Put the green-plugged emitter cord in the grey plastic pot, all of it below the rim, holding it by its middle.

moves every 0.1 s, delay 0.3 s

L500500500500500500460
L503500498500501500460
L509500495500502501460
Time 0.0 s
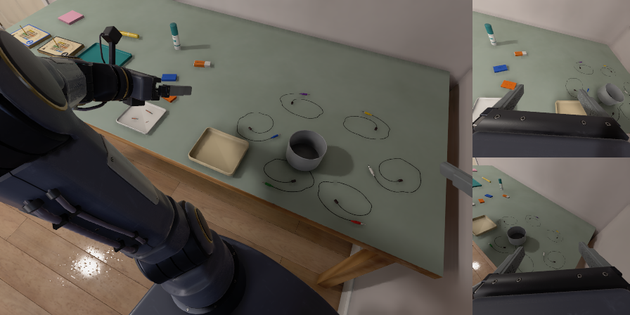C557 R589581306493550586593471524110e560539185 L455608374554557562582481446110e451531280

R500499499 L520500489501505502500
L531500484501508503460
L542501479501511503460
L549501475501513504463
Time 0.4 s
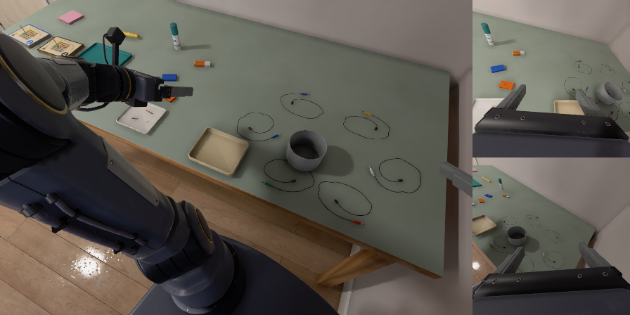C557 R589582306493550586593471524110e560539185 L457609373555558561581481445095e452531279

L553502472501514504500
L553502472501514504500
L553502473501514504500
L553501473501514504500e499503487
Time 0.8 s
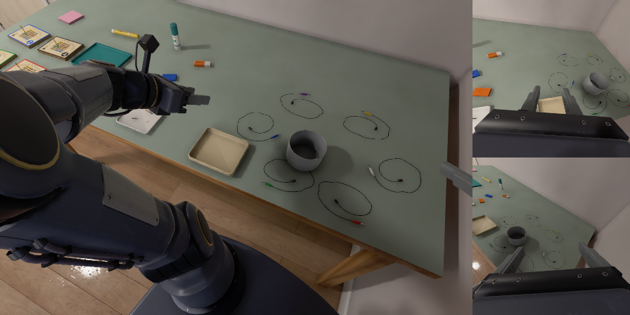C557 R589581306493550586593471524110e560539185 L476609364561560552572487432037e453531271

L554502473501515504500e498502492
L553503473501514504500e494502498
L553504474501514504500e490500507
L554507474502515504500e489498519
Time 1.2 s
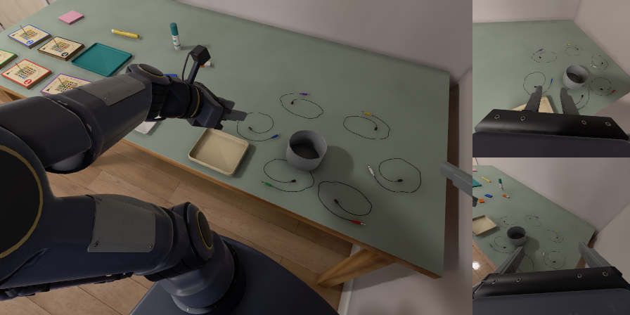C557 R589581306494550586593471524110e560539186 L498610353566563540557492418036e453532263

L553514477501515504500
L550521480501514504500
L543525486501512503500
L531526493501510502500
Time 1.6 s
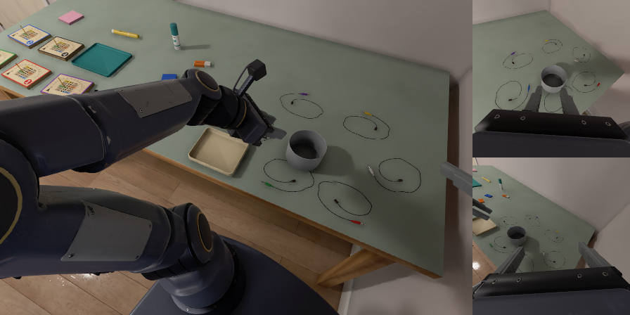C557 R589581306494550586593471524110e560539186 L521613342569567528540497408036e450533266

L521522498500508502500
L511514501500505501500
L506507501
hold
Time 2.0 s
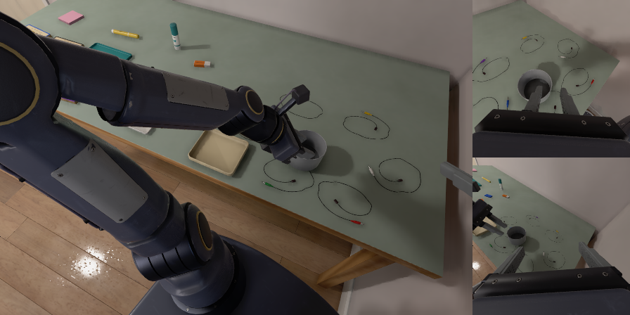C557 R589581306494550586593471524110e560539185 L537624337569571517524500403036e445533291

hold
hold
hold
hold
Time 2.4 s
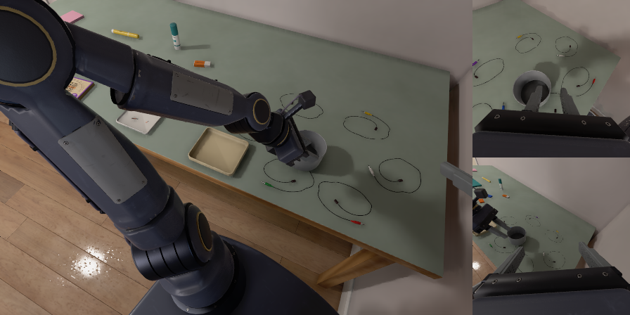C557 R589581306493550586593471524110e560539185 L539627337569571515521500402036e443536304

L499500499
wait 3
L503503501
L507509502
L512516503500500499500
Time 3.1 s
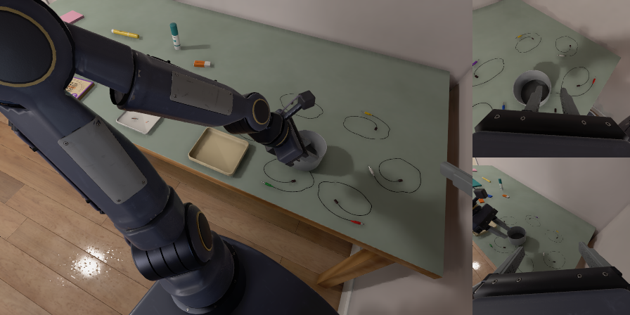C557 R589581306493550586593471524110e560539185 L539627337569571515521500402036e443536304

L514521503
L512522502501501500500
L509521501
L505514500
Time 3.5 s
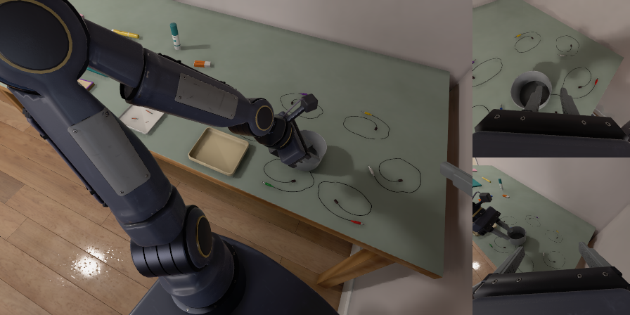C557 R589581306493550586593471524110e560539185 L542630338569571515521500402036e445538311

L503509500
hold
hold
hold
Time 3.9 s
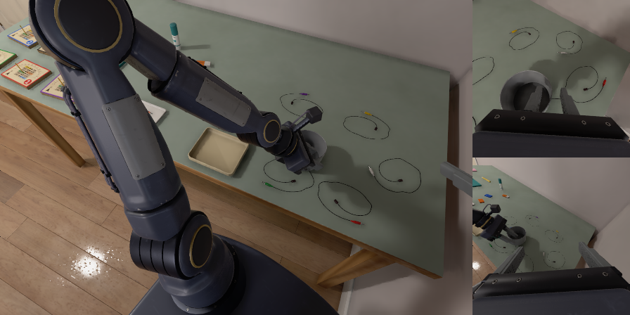C557 R589582306494550586593471524110e559539185 L546639339569571514520500402036e452541321

hold
L499500499500500500464
hold
hold
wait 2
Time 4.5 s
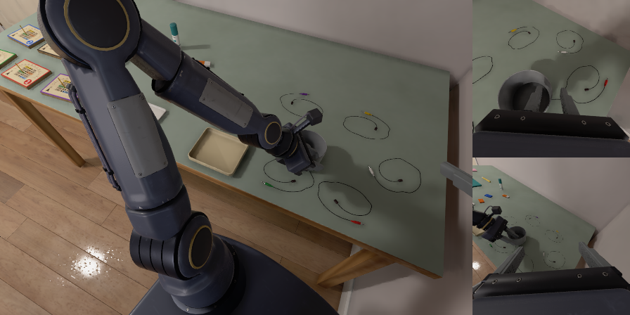C557 R589582306493550586593471524110e560539185 L546640339569571515520500402036e453541322

hold
hold
hold
hold
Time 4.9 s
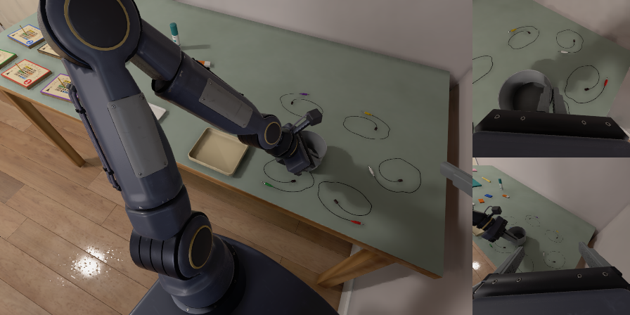C557 R589582306493550586593471524110e560539185 L546640339569571515520500402005e453541322

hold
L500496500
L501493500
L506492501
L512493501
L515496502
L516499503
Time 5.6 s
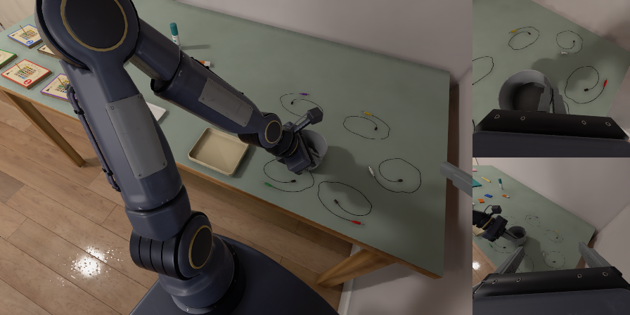C557 R589582306493550586593471524110e560539185 L546639339569571515520500402005e452541321

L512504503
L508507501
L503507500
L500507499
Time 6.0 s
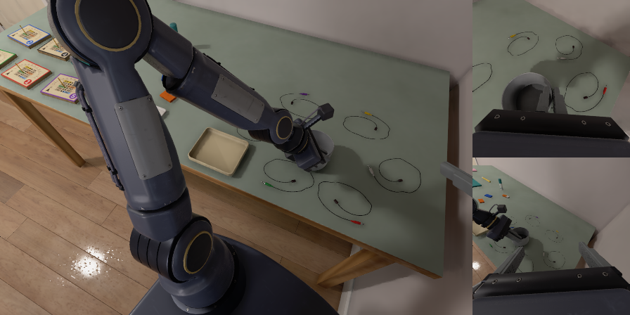C557 R589582306493550586593471524110e560539185 L552637340569571514520500402008e458540321

L499508500
hold
hold
L500500500500500500500
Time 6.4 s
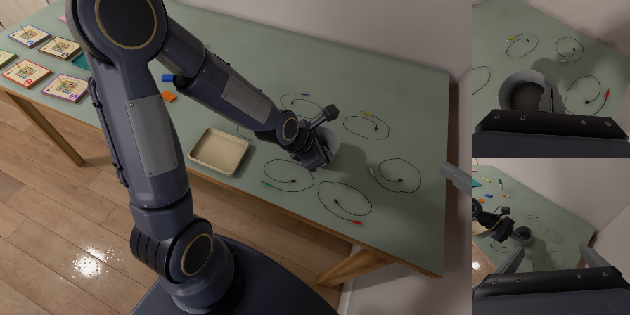C557 R589582306494550586593471524110e560539186 L555638341570570515520501402003e460541324

hold
hold
hold
hold
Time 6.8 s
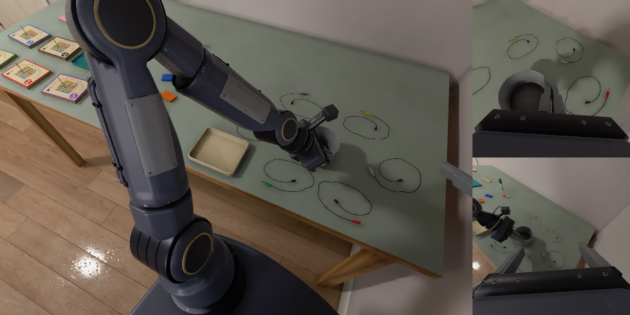C557 R589582306493550586593471524110e560539186 L555638341570569515520501402003e460541324

L499499499
hold
hold
L500499500
L500499500500500500517
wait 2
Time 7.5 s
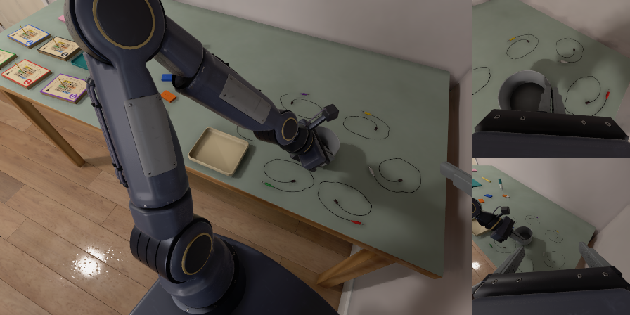C557 R589581306493550586593471524110e560539185 L555638341570570515520501402003e460541323

hold
hold
hold
hold
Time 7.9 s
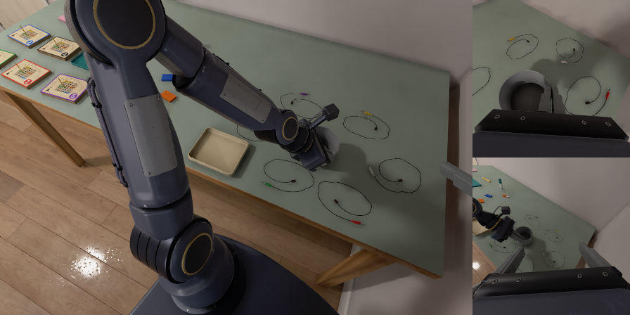C557 R589581306493550586593471524110e560539185 L555638341570570515520501402008e460541323

hold
L498499499500501502500
L496496498499503505500
L492485498499506507500
L486476500499508509500
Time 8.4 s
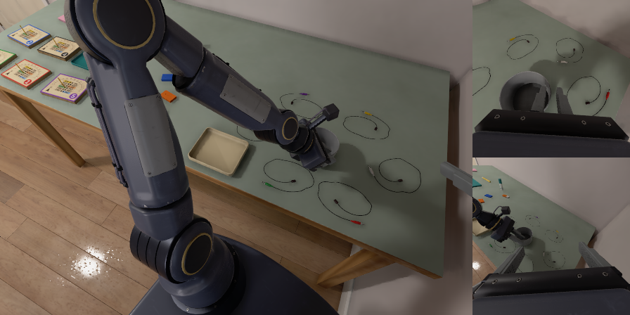C557 R589582306493550586593471524110e560539185 L555638341570570515520501402020e460541323

L476479503499510511500
L468488507499511512500
L463495509499511511500
L463497509500511511500
